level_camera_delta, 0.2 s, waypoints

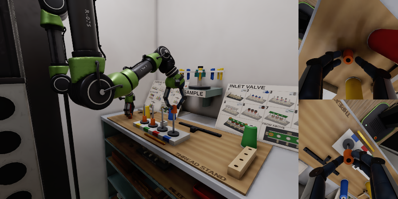R 118 149 640, 0 100 0, -100 0 -5, 16, tips 0 -18 145, 12 16 146, -12 15 146. L -143 283 974, 0 100 0, 34 0 94, 32, tips 0 25 145, 12 -24 147, -12 -24 146. Base. Camera 327, 0 18 98, 100 1 0

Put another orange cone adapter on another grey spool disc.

R500530500500501500485t500507498i500493497m500495498 L500501500500500500499i500499500m500500500 B500500500
